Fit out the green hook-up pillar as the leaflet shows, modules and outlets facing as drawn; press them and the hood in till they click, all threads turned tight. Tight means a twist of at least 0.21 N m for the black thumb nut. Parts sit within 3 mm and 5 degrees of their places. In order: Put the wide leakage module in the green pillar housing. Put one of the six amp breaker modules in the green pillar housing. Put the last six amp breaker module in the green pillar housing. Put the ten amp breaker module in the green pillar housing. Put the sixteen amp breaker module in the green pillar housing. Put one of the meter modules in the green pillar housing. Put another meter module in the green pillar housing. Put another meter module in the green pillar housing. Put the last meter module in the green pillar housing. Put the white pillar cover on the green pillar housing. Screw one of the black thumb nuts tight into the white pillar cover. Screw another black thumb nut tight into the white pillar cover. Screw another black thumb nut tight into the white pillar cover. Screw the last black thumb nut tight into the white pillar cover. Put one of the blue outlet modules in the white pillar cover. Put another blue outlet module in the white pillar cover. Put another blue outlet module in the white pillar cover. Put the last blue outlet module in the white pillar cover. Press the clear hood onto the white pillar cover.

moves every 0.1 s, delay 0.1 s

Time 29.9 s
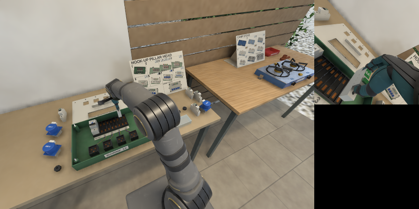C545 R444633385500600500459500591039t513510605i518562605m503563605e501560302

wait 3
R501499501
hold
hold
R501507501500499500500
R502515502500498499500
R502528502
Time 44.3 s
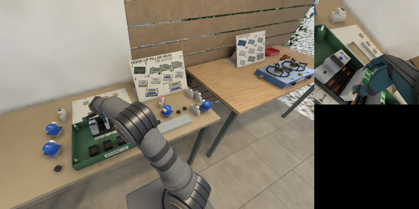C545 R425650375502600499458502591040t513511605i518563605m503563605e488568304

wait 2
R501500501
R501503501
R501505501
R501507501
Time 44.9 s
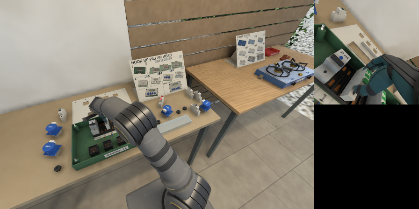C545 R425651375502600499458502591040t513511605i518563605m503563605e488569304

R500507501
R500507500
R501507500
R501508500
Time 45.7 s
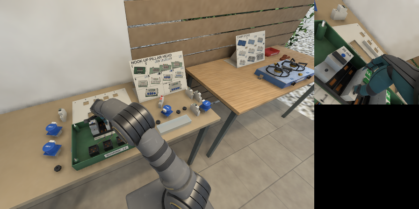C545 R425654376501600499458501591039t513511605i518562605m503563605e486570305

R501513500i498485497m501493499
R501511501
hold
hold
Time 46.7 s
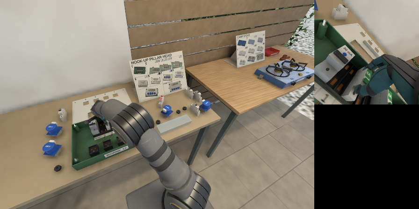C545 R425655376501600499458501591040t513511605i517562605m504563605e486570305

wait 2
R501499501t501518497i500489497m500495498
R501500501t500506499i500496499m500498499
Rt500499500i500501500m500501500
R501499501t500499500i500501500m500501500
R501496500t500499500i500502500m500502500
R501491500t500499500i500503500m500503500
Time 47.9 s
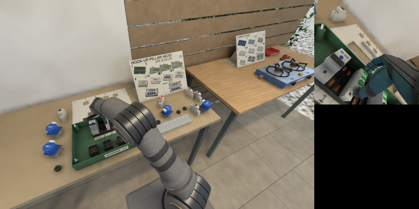C545 R425649376501600499458501591057t512503605i517572606m504572605e489568303

Ri501502500
Rt500502500
hold
hold
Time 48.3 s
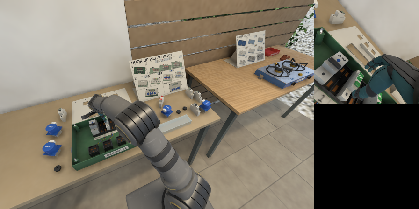C545 R425647375501600499458501591059t512503605i518575605m504575605e489567303

R500497501
R500491501e499492499
R501481501e499482499
R501472500e500474499
R501469500e500471499
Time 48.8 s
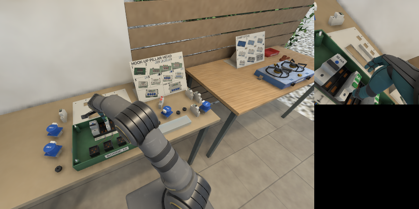C545 R425647376501600499458501591059t512504605i518575605m504575605e489568303

R500471500e500471499
R500477500e499475500
Re499484500
hold
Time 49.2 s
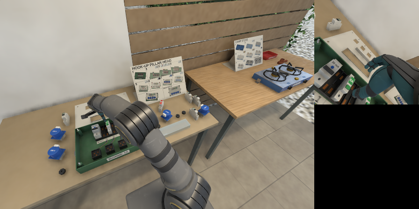C545 R425647376501600499458501591059t512504605i518575605m504575605e489568303

R501498501
hold
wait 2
B501499500
B506493500
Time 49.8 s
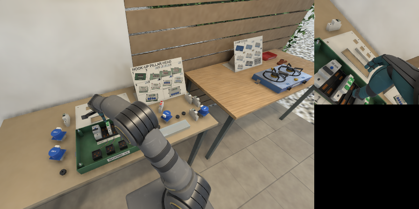C545 R425647376501600499458501591059t512504605i518575605m504575605e489568303

B515483499
B524472499
B532464499
B538458499
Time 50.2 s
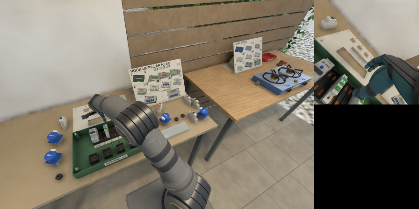C545 R425647376501600499458501591059t512504605i518575605m504575605e490567304

B541454499
B541453500
B540455499
B536460499
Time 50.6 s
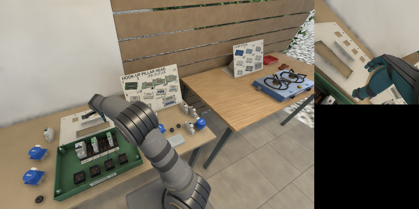C545 R425647376501600499458501591059t512504605i518575605m504575605e489567303

B530467499
B522475500
B513485500
hold
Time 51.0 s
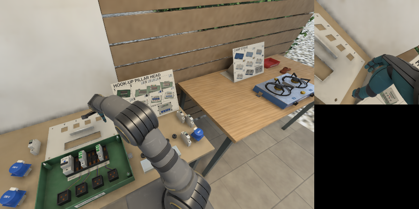C546 R425647375501600499458502591059t512504605i518575605m504575605e489568302

hold
hold
hold
hold
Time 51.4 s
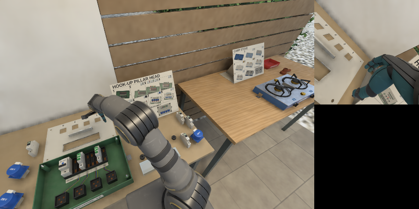C545 R425647376501600499458501591059t512504605i518575605m504575605e489568303

hold
hold
R505499500500495500500t500497500i500503500m500503500
R510500500500490500500
R518500500500483500500
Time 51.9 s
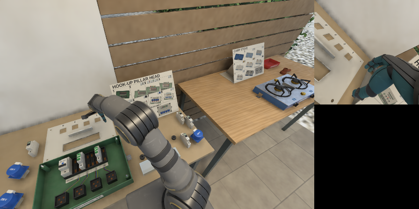C545 R425647376501600499457501590060t512503605i518576606m504575605e489567303

R523500500500477500500
R527500500500473500500
R527499500500472500500
R528498500500471501500
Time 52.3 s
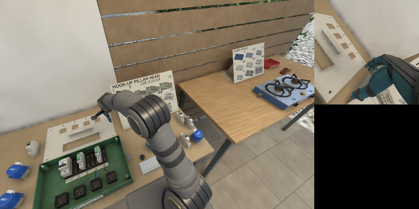C545 R432648375502600499436502577064t512501605i518578606m504578605e501564309

R528498500500471501500
R530499500499469501500
R531499500499467501500
R534499500499463501500
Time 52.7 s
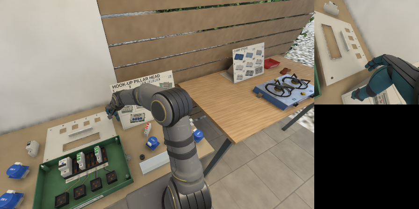C545 R440647375502600500417502556064t512501605i518578606m504578605e512564315

R536498500499461501500
R539497500499459501500
R540498500499458501500
R541499499499457501500
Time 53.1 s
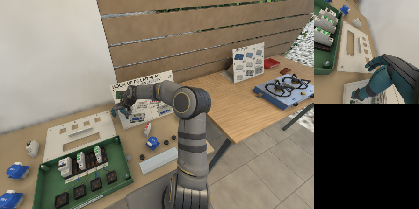C545 R451647375502600500402502518064t512501605i518578606m504578605e527569322

R541500499499456501500
R541501499499456501500
R541503499499457500500
R541505499499457500500
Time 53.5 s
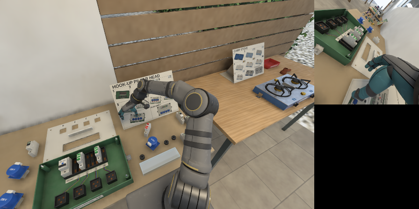C545 R463647375500600501404501471064t512501605i518578606m504578605e536576328

R541507499499457499500
R540511499499457499500
R538515499499457499500
R533521499499457499500
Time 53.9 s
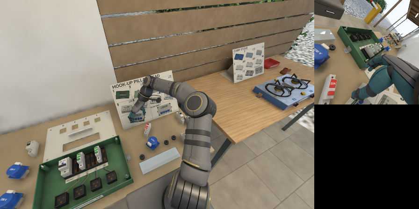C545 R476649375499600502428501431064t512501605i518578606m504578605e537584333

R527525499499459499500
R518526499499468498500
R510524499499479498500
R505517500
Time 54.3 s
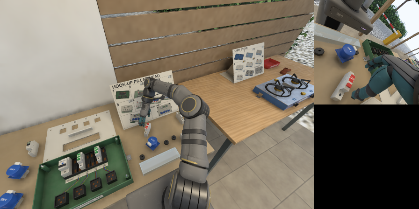C545 R485656374499600501464500407064t512501605i518578606m504578605e534591337

R502509500
hold
hold
hold
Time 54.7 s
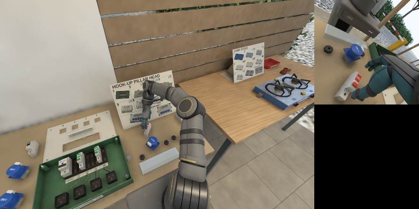C545 R486660374500600500473500404064t512501605i518578606m504578605e533593338

hold
hold
R499500500
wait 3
R500504499t500502500i500498500m500497500
R500509498t500504500i500496500m500495500
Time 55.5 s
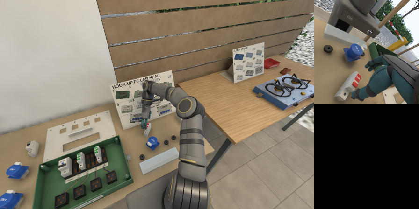C545 R486660374500600500473500404064t512501605i518578606m504578605e532593338

R500519498t500504500i500496500
R500526499t500504500i500496500m500495500
R500527499t500504500i500496500m500495500
R500523500t500504500i500496500m500495500
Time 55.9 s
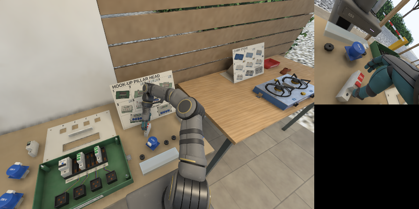C545 R486665374500600500473500404056t513505605i518574605m504573605e532595339

R500515500t500504500i500496500m500495500
R500508500t500504500i500496500m500495500
Rt500504500i500495500m500495500
Rt500499500i500495500m500495500
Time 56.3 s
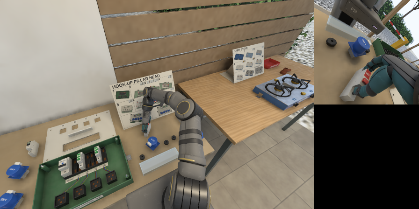C545 R486671374500600500473500404047t513508605i518569605m504567605e532598340

Ri500495500m500495500
Ri500495500m499500500
Ri500495500m500501500
Ri500497500
Rt500509499i500495499m500496499
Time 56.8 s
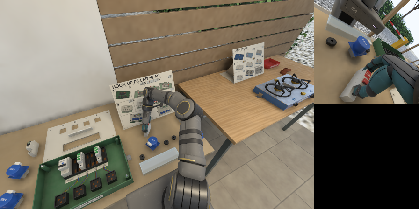C545 R486671374500600500473500404044t513507605i518563606m503564605e532598340

Rt501518498i499491498m500493498
Rt502524496i499486496m500491497
Rm500493498
Rt502524496i500484496m500491498
hold
R501497500
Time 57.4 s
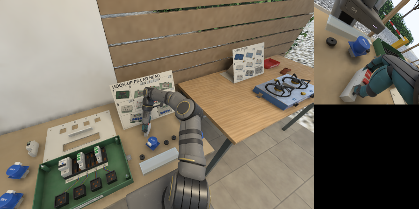C545 R486671374500600500473500404040t513509604i517561605m503562605e532598340

R501486500
R500471500
R499453500500502500500e505481493
R496442498500506500500
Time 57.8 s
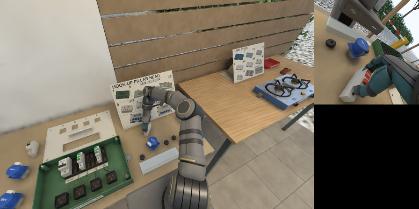C545 R486668374500600500473500404040t513509604i518561605m503561605e532596339

R485442491500517500500
R471450482500529500500
R456464474499538500500
R447476469499542500500
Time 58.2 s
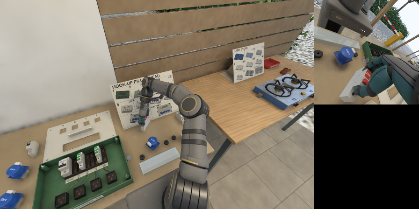C545 R482651372500600501459501409039t513509604i518561605m503561605e535587335

R442487466499544501500
R439493465500545501500
R439497464500545501500
R439499464500545501500
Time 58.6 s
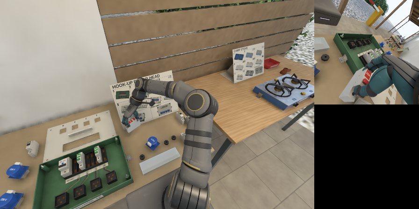C545 R464645362501600501422501437039t513509604i518561605m503561605e536576328

R439500464500545501500
R439500465500545501500
R441500466500543501500
R444500468500540501500
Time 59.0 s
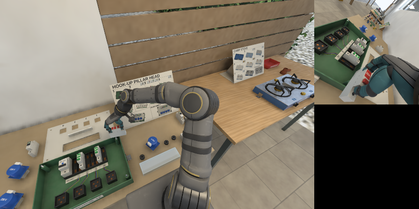C545 R445645350502600500402502481039t513509604i518561605m503561605e529565318

R450499472500536501500
R456498475501532501500
R462497479501527502500
R467496481501524502500
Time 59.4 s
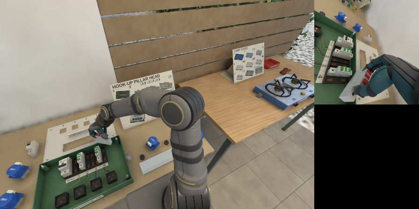C545 R429645340502600499403502522039t513509604i518561605m503561605e514558307

R470496483501521501500
R471497484501520501500
R471497484501521501500
R470498484501522501500
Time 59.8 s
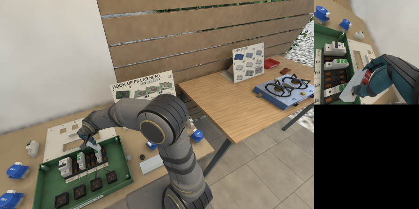C545 R419645334501600499411502546039t513509604i518561605m503561605e504557297

R467498482500524501500
R463498479500527500500
R456499475501532500500
R452501473501534500500
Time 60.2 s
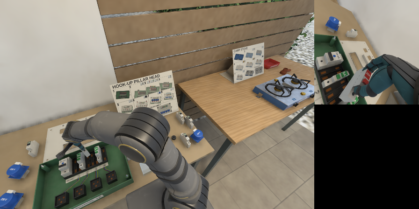C545 R409645329501600498425502566039t513509604i518561605m503561605e494559288

R459503476501530501500
R471505482501523501500
R485505490
hold
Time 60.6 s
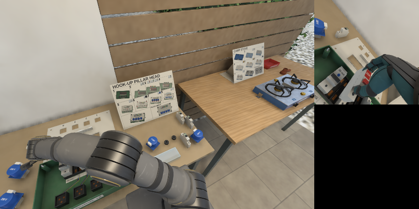C545 R396646321500600499451501587039t513509604i518561605m503561605e481568281

hold
hold
hold
hold
hold
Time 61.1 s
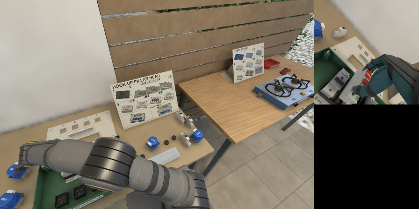C545 R394647320500600499456501590039t513509604i518561605m503561605e478570280

R501499501500501500500
R501498502
hold
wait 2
R501507501500500499500
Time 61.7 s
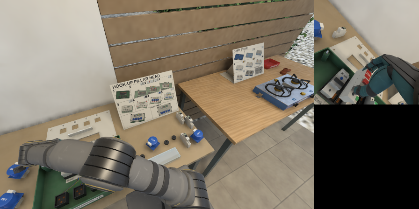C545 R394646320500600499457501590039t513509604i518561605m503561605e478570280

R501516501
R501528501
R501536500500500499500
R501536500
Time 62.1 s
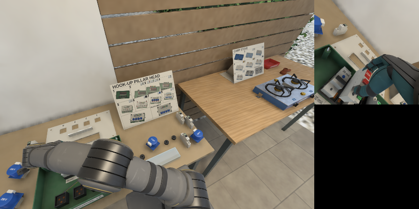C545 R394652320501600499457501590039t513509604i518561605m503561605e477571280

R501531500
R501523501
R500516501
R501510501
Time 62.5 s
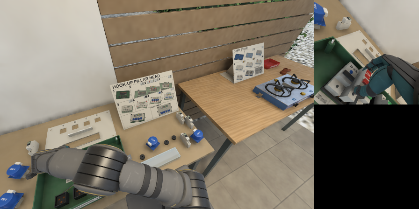C545 R394662320502600499457501590039t513509604i518561605m503561605e473576279

hold
hold
hold
hold
R500500500
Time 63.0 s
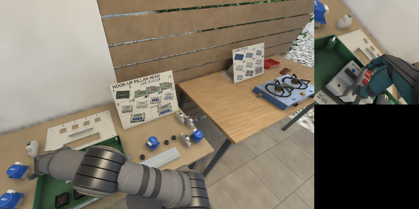C545 R394664320501600499457501590039t513509604i518561605m503561605e472577279

R500503500500501500500
R500505500
R500506500
R500506500
R501506501
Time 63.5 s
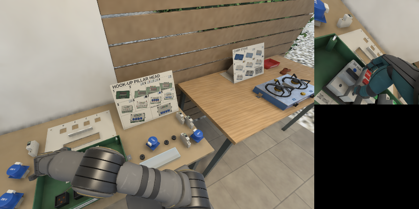C545 R394665320502600499457501590039t513509604i518561605m503561605e472578279

R501507501
R501508501
R501510501
R501510501
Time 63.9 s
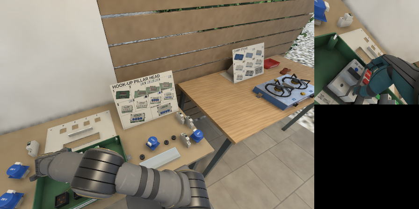C545 R393667320501600500457501590039t513509604i518561605m503561605e471579279

R501511501500500499500
R502513501
R502513501
hold
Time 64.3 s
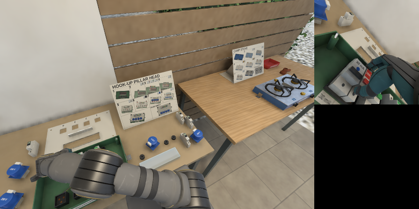C545 R393669320501600500457501590039t513509604i518560605m503561605e470580279

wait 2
R501506501
R501502501
R501498501
R501496501
